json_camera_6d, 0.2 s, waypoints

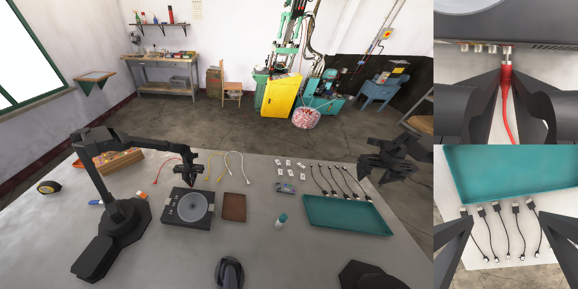R 599 138 565, 4 77 64, -97 -13 21, 66. L -128 204 741, 11 91 40, -98 3 20, 9. Camera 676, 0 -75 -66
{"right": {"position": [0.599, 0.138, 0.565], "rotation": [-0.247, 0.629, -0.737, -0.968, -0.131, 0.213], "gripper": 0.066}, "left": {"position": [-0.128, 0.204, 0.741], "rotation": [-0.167, 0.410, -0.897, -0.980, 0.030, 0.196], "gripper": 0.009}}

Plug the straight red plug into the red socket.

{"right": {"position": [0.599, 0.138, 0.565], "rotation": [-0.248, 0.629, -0.737, -0.968, -0.133, 0.212], "gripper": 0.066}, "left": {"position": [-0.128, 0.205, 0.739], "rotation": [-0.178, 0.400, -0.899, -0.977, 0.040, 0.211], "gripper": 0.005}}
